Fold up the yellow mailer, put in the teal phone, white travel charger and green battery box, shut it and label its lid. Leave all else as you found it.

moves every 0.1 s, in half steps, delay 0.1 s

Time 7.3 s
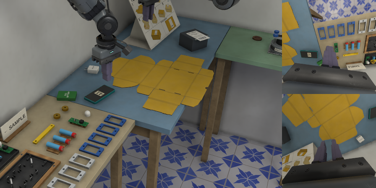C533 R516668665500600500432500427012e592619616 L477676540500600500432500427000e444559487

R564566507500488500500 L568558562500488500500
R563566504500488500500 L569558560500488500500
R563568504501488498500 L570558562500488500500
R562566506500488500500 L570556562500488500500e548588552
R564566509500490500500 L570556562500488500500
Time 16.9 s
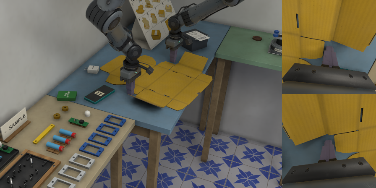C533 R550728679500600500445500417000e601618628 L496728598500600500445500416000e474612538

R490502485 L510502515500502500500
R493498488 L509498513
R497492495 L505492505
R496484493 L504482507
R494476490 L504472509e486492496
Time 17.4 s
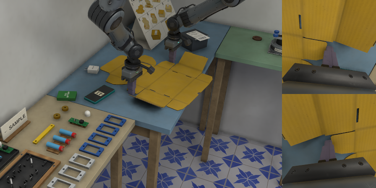C533 R549727677500600501445501417000e601618627 L498728599499600499444499417000e475613540

R493468488 L508466515
R493468488 L508466515
R502486501 L500482500
R510508515 L490506483
R510530517 L490532483
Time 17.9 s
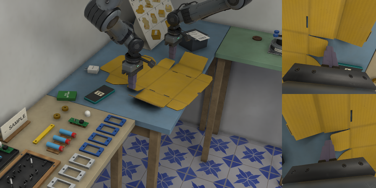C533 R549722676500600500445500416000e605620623 L498721600500600500445500417000e472611538

R505544505 L497544497
R496532493 L506530508
R491508487 L508508515
R490488485495500503500 L509488513505500497500
R490474485490500506500 L510472515510500492500
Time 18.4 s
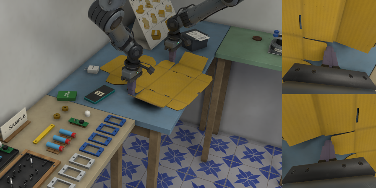C533 R549728677500600500445500417000e600618627 L498728599500600500444500417000e475613540

R485468477485500508500 L513464522515500490500
R481466470483498510500 L519462530517500490500e478490480
R475470460482498512500 L527466540518500488500e486492492
R470476451485500510500 L534470551518500488500e496498501
R468490442487500509500 L538482558515500490500
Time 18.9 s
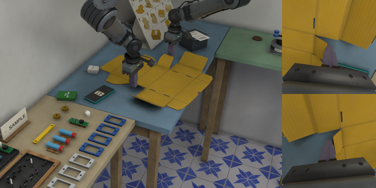C533 R544719671491599487446485418000e602619622 L501719605508599512445515418000e470610535

R472494451490500506500 L531492546508500494500
R473502455493500504500 L531502546507500496500
R472512457493500504500 L527514545507500496500
R479526463493500504500 L524526535507500496500
R482532474495500505500 L519532528507500496500
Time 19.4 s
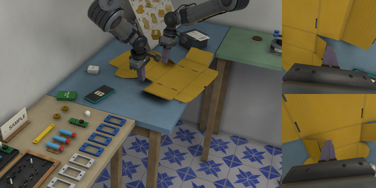C533 R537720658486597479446475419000e598620615 L510720618514597520446524419000e475613541

R488534482 L510534517505500497500
R492532490498500501500 L506532510
R497524495 L505524505
hold
R506474491503500497500e529512477 L511472497498500501500e487496494
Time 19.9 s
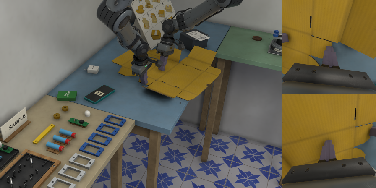C533 R534727655485596477447472420000e594618620 L512727622515596523447528420000e481615547

R515438483507500496500e556520445 L520434493493500504500e474492481
R536428474507500496500 L533428476492500506500e479496470
R562438471508500494500 L550442453490500506500e492502461
R587462484508500494500 L548464428490500506500e496504453
R598484505508500494500 L534484412490500506500e494500447
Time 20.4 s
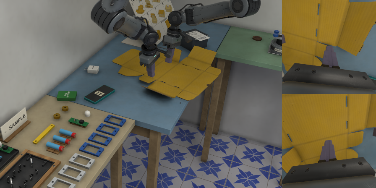C533 R544713649489598483446480418000e607622605 L521713615511598517446520418000e477614541

R597496524510500494500 L518498401490500506500e489494441
R596504534510500494500 L508504399492500506500e484492442
R597510532508500494500 L508512399492500506500e487490447
R594516527508500494500 L514518402491500504500e493492455
R591530510508500494500 L529530415491500504500e507500473
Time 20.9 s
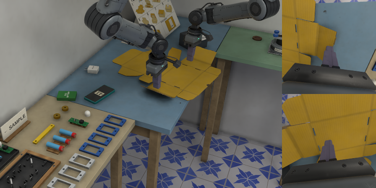C533 R570713656494599491445489417000e624622599 L525713587505599509445510417000e474613526

R586546488508500494500 L546544429490500506500e525512492
R577550475510500494500 L555550442492500506500e538520506
R565546474510500494500 L552548452492500506500e541520511
R540530482507500496500 L533530469
R514512493 L511510490498500501500
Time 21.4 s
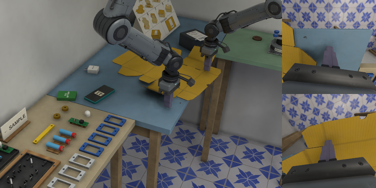C533 R591725652500600499445499417000e640618598 L538725570500600501445501417000e481616523

hold
hold
R462484511 L495480503
R420470522 L486458505
R397474528 L480452507
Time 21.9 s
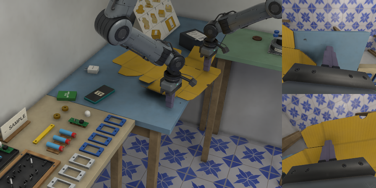C533 R587723653500600500445500417000e640618599 L538722570500600500445500417000e482616523

R400486525 L482454506
R403494524 L478466513
R397498522500502500500 L465480522e486494498
R399502523 L460486527e488494505
R403504524 L460488527
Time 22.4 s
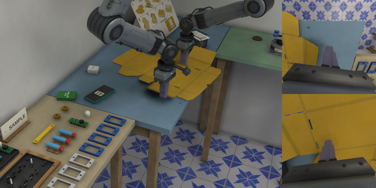C533 R559721660500600500444500417000e622622609 L530713574500600500445500417000e477613518

R413510524 L460494527
R430518523 L457498528
R463522515 L457500528500502500500
R488524505 L459500528
R502522499 L459502528
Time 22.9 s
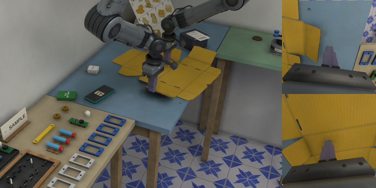C533 R541725666500600500444500417000e602620621 L518712581500600500444500417000e475612520

R499518498 L459502528
R489512489 L457500528e489498520
R482508474 L455500527e486496521
R476508458 L456504525
R470508449 L459510522
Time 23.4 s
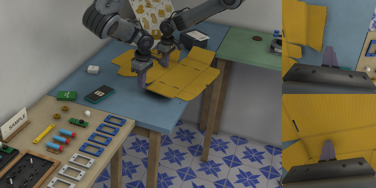C533 R539728663500600501444501417000e599619622 L507712590500600500444500417000e472611524

R466508441 L461512523
R466508441 L459512522
R467508444 L467520514
R467508444 L478530505
R474508452 L483534502
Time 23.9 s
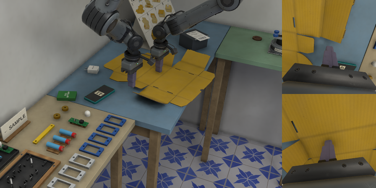C533 R530728651500600501444501417000e595619617 L497717596500600500444500417000e471611529

R479508461 L486530505
R488508474 L491518502
hold
hold
hold
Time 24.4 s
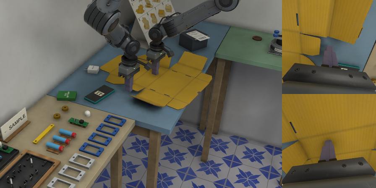C533 R526728645500600501444501417000e592619614 L495722597500600500444500417000e473612532

hold
hold
L499500496
L500500494
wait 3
R502512492 L508516508500498500500
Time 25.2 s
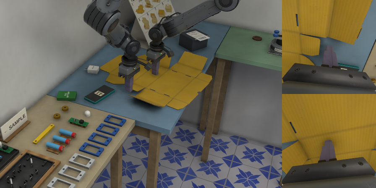C533 R526728645500600501444501417000e592619614 L495722596500600500444500417000e472612532

R502514492 L516530517500496500500
L515530514
L505522505
L504512507502500499500e501500513
L510500511507500496500
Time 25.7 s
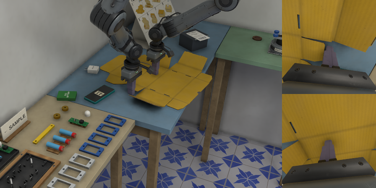C533 R526728645500600501444501417000e592619614 L498728599500600501445501416000e477614537

L506486510510500492500
L509474513515500492500
L512466518518500488500
L516464525520500487500
L522466535517500490500
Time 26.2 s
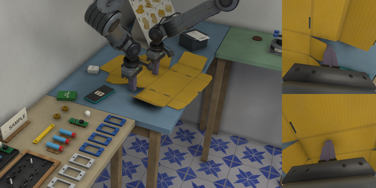C533 R526728645500600501444501417000e592619614 L500723603508599512446515417000e473612533

L528472543512500493500
L533482548510500492500
L529490545508500494500
L528502543505500497500e516506533
L527514540e520508541
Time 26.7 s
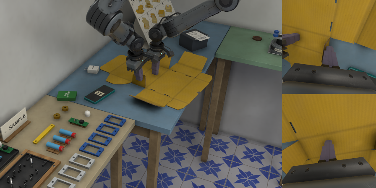C533 R526728645500600501444501417000e592619614 L507718615515596522448527419000e474613534

L520526532e527510540
L517532523e528508536
L510534515
L506534508
L502526501
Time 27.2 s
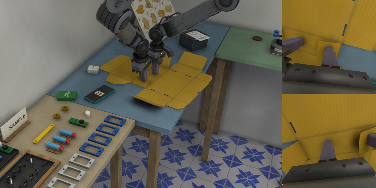C533 R526728645500600501444501417000e592619614 L512725623515596523447527419000e481615544

L501518498
R499500498500500500500 L499504498500500500510
L501502498500500500505
hold
hold
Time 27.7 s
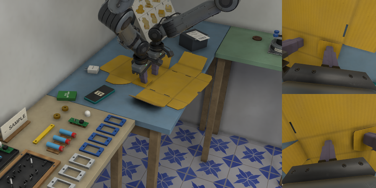C533 R525728645501600501444501417000e592619614 L512726622515596523448527419000e483616546

hold
L501502498
R504498501 L501504498
R512488501 L501508498
R528480503498500501500 L501510498
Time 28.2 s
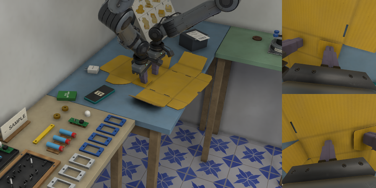C533 R526727645500600501444501417000e592619614 L512726623515596523448527419000e483616546

R560478508495500503500
R583478514493500504500
R592480520490498506500
R582480534490498508500
R568484555490500506500
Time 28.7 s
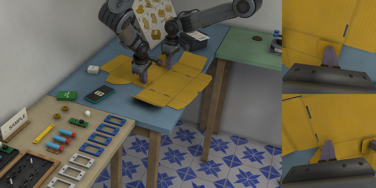C533 R544721649496600494445493417000e610622607 L512727623515596523448527419000e483616546

R549488573490500506500
R520490582490498506500
R488494575490498506500
R455498560490500506500
R439500527490500506500
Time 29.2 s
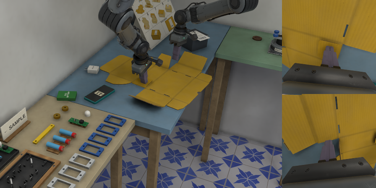C533 R550718668490598485446482418000e607622614 L512727623515596523448527419000e483616546

R442496478488500507500
R457498445490500506500
R469508444495500505500
R475518456
R480528466498500499500
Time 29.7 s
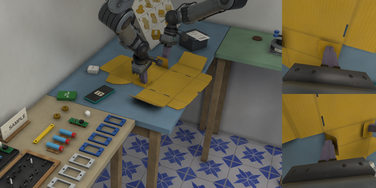C533 R537719661485596477448473419000e597620618 L512727623515596523448527419000e483616546

R486532476
R492530485
R496526491
R499518496
R503498495 L505496497498500501500
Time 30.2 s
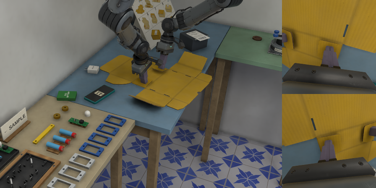C533 R534726656485596477448472419000e594619620 L512727623515596523448527419000e483616546

R512462485505500497500 L514466495495500503500
R520434470510500494500 L525436492495500503500
R540442453510500492500 L536434472493500504500
R562466438512500493500 L548448451492500506500e494502461
R578492426512500493500e601502440 L548470428492500506500e494500453
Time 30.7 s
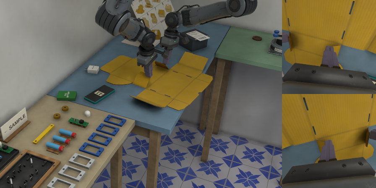C533 R540715648489598484446480418000e604622606 L519714618512598518447521418000e481616540

R579514420510500492500e602494459 L532488409490500506500e494498445
R576526423512500493500e595488471 L516500403490500506500e489494441
R574532425512500493500 L508506401491500504500e484490442
R569532429513500491500 L510514399491500504500e487490447
R560528439510500492500 L515520405492500506500e493492457
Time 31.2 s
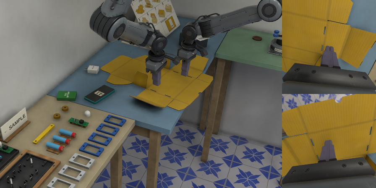C533 R561720627497600495445494416000e631620594 L525713593507599510446512417000e478614526

R540528459507500496500 L532532418492500506500e507500475
R519528482 L550546430490500506500e524510496
R504524499 L553548448490500506500
R499520502 L546544459492500506500
R498514499 L531528471495500503500
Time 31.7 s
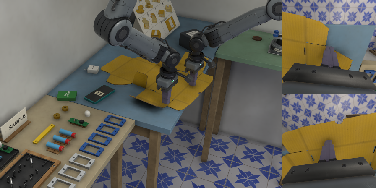C533 R568727620500600500445500416000e638619595 L536723573501600501446502416000e482616521

L511510489
hold
hold
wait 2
L498500501
L497500503
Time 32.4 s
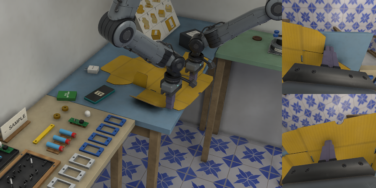C533 R568728620500600500445500416000e637619595 L538726570500600500446500416000e485617521

hold
hold
hold
R498510499 L503506495
R498514499 L508510492
L508514494
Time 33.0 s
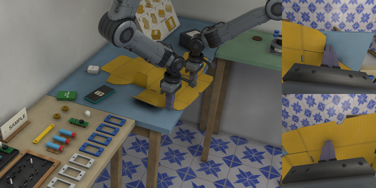C533 R568728620500600500445500416000e637619595 L539726571500600500446500416000e485617522

L502514501
L504508509
L508500517
L507498514
L506492510
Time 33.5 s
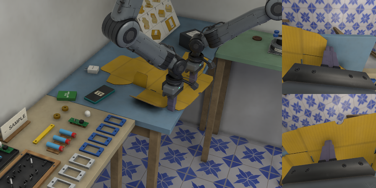C533 R568728620500600500445500416000e637619595 L541729571500600499446499416000e488618523

L505482512
L507472512
L508468517502500499500e490496499
L510468517
L509472519
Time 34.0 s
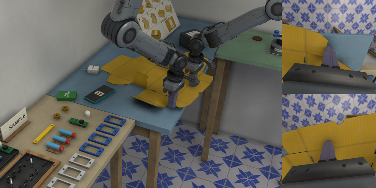C533 R568728620500600500445500416000e637619595 L541724572499600499445498416000e487618522

L508480517
L497496497
L485512479
L485528479
L492536490
